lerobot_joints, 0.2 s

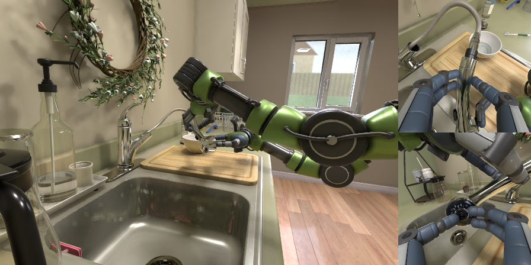R joints 3 36 76 94 -95 30, 740 -25 305, 59 81 -6, 80 -59 -12, 16, tips 0 -17 128, 12 14 129, -12 17 130. L joints -10 69 46 59 -102 55, 817 -63 355, 47 -53 -71, -75 -67 0, 20, tips 0 19 145, 12 -17 146, -12 -19 146. Torso joints 496. Camera 538 607 468, 36 -91 -18, -93 -37 4
{"right_j1.pos": 2.5, "right_j2.pos": 35.8, "right_j3.pos": 76.2, "right_j4.pos": 94.3, "right_j5.pos": -95.0, "right_j6.pos": 29.7, "right_grip.pos": 12, "right_thumb_x.pos": 0.0, "right_thumb_y.pos": -17.4, "right_thumb_z.pos": 127.5, "right_index_x.pos": 11.5, "right_index_y.pos": 13.9, "right_index_z.pos": 129.2, "right_middle_x.pos": -11.5, "right_middle_y.pos": 17.0, "right_middle_z.pos": 130.3, "left_j1.pos": -9.9, "left_j2.pos": 69.3, "left_j3.pos": 46.1, "left_j4.pos": 59.1, "left_j5.pos": -101.9, "left_j6.pos": 55.2, "left_grip.pos": 16, "left_thumb_x.pos": 0.0, "left_thumb_y.pos": 19.3, "left_thumb_z.pos": 144.8, "left_index_x.pos": 11.5, "left_index_y.pos": -17.0, "left_index_z.pos": 145.7, "left_middle_x.pos": -11.5, "left_middle_y.pos": -18.7, "left_middle_z.pos": 145.8, "t1.pos": 496.4}

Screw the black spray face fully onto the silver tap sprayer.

{"right_j1.pos": 3.9, "right_j2.pos": 37.5, "right_j3.pos": 75.4, "right_j4.pos": 94.1, "right_j5.pos": -100.8, "right_j6.pos": 31.0, "right_grip.pos": 30, "right_thumb_x.pos": 0.0, "right_thumb_y.pos": -29.4, "right_thumb_z.pos": 129.5, "right_index_x.pos": 11.5, "right_index_y.pos": 27.9, "right_index_z.pos": 130.2, "right_middle_x.pos": -11.5, "right_middle_y.pos": 28.0, "right_middle_z.pos": 130.3, "left_j1.pos": -9.9, "left_j2.pos": 69.1, "left_j3.pos": 46.6, "left_j4.pos": 59.2, "left_j5.pos": -101.8, "left_j6.pos": 55.6, "left_grip.pos": 4, "left_thumb_x.pos": 0.0, "left_thumb_y.pos": -9.9, "left_thumb_z.pos": 130.2, "left_index_x.pos": 11.5, "left_index_y.pos": 6.8, "left_index_z.pos": 135.0, "left_middle_x.pos": -11.5, "left_middle_y.pos": 10.8, "left_middle_z.pos": 131.1, "t1.pos": 496.5}
